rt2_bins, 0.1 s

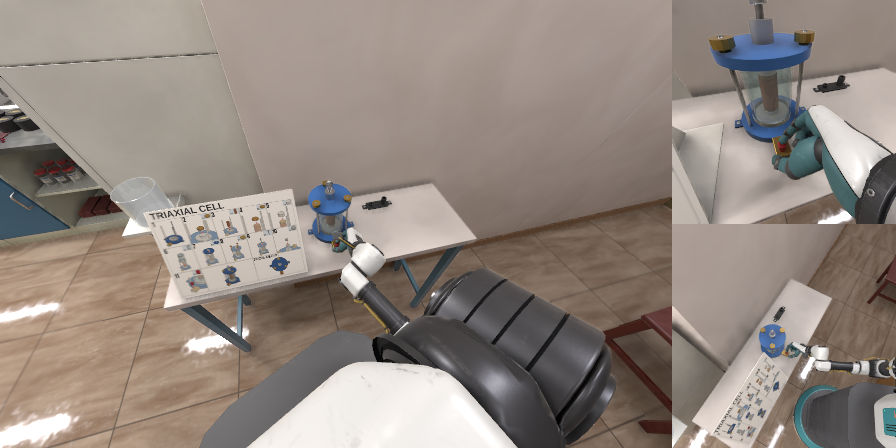R 425 -319 48, 51 32 -80, 58 -81 4, 10, tips 15 28 124, 16 62 125, 6 44 74, -10 41 66, -21 39 60. Base. Head -35 50. Camera 49 -47 715, 52 -37 -77, -58 -81 0

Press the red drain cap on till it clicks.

0 128 128 131 128 128 128 215 128 128 128 127 129 128 128 128 128 128 128 128 128 128 128 128 128 128 128 128
